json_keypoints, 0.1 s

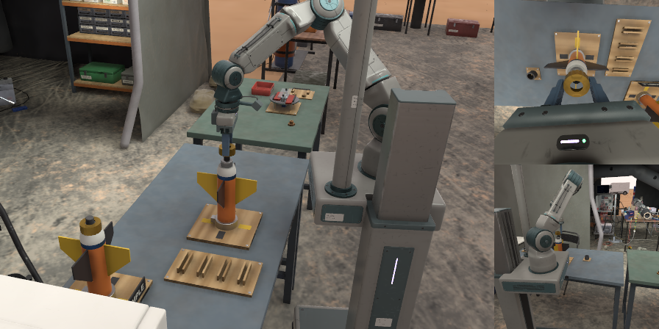R 38 478 1047, 1 0 -100, -100 6 -1, 48. Base. Camera -1269 368 1685, 88 3 -47, 5 -100 3
{"arm": {"points": [37.0, 478.6, 1167.2, 71.8, 476.2, 1047.4, 3.6, 480.5, 1047.0]}, "base": [0.0, 0.0, 0.000]}

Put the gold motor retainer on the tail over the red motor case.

{"arm": {"points": [32.1, 479.3, 1157.3, 66.7, 477.1, 1038.8, 8.5, 480.7, 1036.1]}, "base": [0.1, 0.0, 0.000]}
